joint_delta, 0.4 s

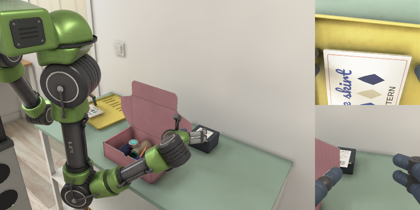R joints 58 -9 137 78 -108 33, 440 -392 1052, 97 -4 -24, 2 -97 24, 64, tips 0 -41 145, 12 40 147, -12 40 147. L joints 30 18 89 24 -75 143, 576 463 821, 0 0 -100, 99 -12 0, 122, tips 0 70 145, 12 -69 146, -12 -69 147. Torso joints 580. Base. Camera -256 -760 1553, 71 55 -45, 62 -78 2

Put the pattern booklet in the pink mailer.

R500500500500500500501t500500500i500501500m500501500 L499499507499495503494t500497501i500502500m500503500 B500500500
